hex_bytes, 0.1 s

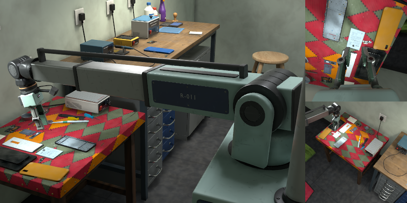R -417 667 1353, 23 97 -3, -12 0 -99, 28. Base. Camera 797, 0 39 92, 100 0 0

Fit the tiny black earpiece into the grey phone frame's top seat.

7BA7E58AC81D8177E5B43800800800
